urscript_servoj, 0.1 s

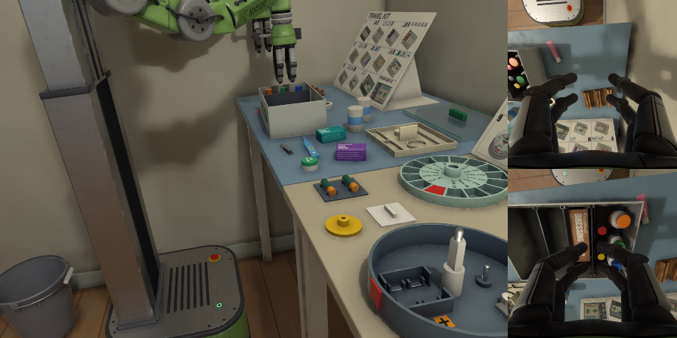R joints -31 -6 58 56 128 138 72, 454 32 931, -1 1 -100, 7 100 1, 12, tips 18 -14 146, 18 14 146, -18 14 146, -18 -15 147. L joints 15 -30 87 56 62 -150 -47, 440 291 995, 0 -1 -100, 8 100 -1, 45, tips 19 30 147, 18 -30 146, -18 -31 146, -18 31 147. Torso joints 779. Base. Camera 207 -1065 1147, 10 91 -41, 98 -16 -11
servoj([-0.5439, -0.1119, 1.0183, 0.9816, 2.2302, 2.4165, 1.2638]) # right
rq_move(230) # right
set_thumb([0.018, -0.014, 0.146]) # right
set_index([0.018, 0.014, 0.146]) # right
set_middle([-0.018, 0.014, 0.146]) # right
set_ring([-0.018, -0.015, 0.147]) # right
servoj([0.2568, -0.5272, 1.5225, 0.9860, 1.0872, -2.6218, -0.8266]) # left
rq_move(165) # left
set_thumb([0.019, 0.030, 0.147]) # left
set_index([0.018, -0.030, 0.146]) # left
set_middle([-0.018, -0.031, 0.146]) # left
set_ring([-0.018, 0.031, 0.147]) # left
set_torso([0.779])
set_base([0.000, 0.000, 0.0000])

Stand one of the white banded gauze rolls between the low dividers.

servoj([-0.5448, -0.1580, 1.0409, 1.0151, 2.2275, 2.3916, 1.2063]) # right
rq_move(214) # right
set_thumb([0.018, -0.020, 0.146]) # right
set_index([0.018, 0.020, 0.146]) # right
set_middle([-0.018, 0.020, 0.146]) # right
set_ring([-0.018, -0.021, 0.146]) # right
servoj([0.2564, -0.5293, 1.5239, 0.9873, 1.0874, -2.6222, -0.8260]) # left
set_thumb([0.019, 0.031, 0.147]) # left
set_base([0.000, 0.000, 0.0001])
